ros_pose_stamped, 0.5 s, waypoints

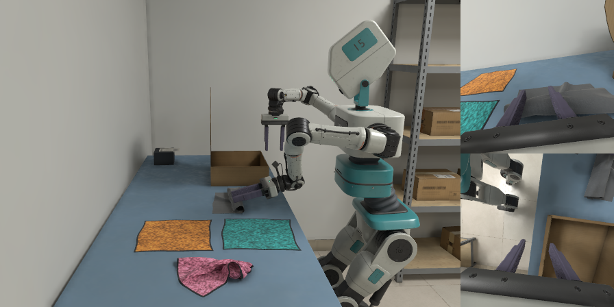R 389 -275 167, 0 0 -100, 100 4 0, 61. L 579 83 45, 96 8 -26, 9 -100 0, 57. Base. Camera 587 1659 611, 1 -97 -24, -100 -1 0
right_pose: {position: {x: 0.3889, y: -0.2747, z: 0.1672}, orientation: {x: 0.692, y: 0.722, z: -0.002, w: 0.001}}
right_gripper: {position: 0.0610}
left_pose: {position: {x: 0.5785, y: 0.0832, z: 0.0451}, orientation: {x: -0.793, y: -0.034, z: -0.607, w: 0.026}}
left_gripper: {position: 0.0570}
base: {forward: 0.0000, left: 0.0000, turn_left: 0.000}

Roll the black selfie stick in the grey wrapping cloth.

right_pose: {position: {x: 0.3888, y: -0.2747, z: 0.1670}, orientation: {x: 0.692, y: 0.722, z: -0.002, w: 0.001}}
left_pose: {position: {x: 0.5784, y: 0.0830, z: 0.0403}, orientation: {x: -0.793, y: -0.035, z: -0.608, w: 0.027}}
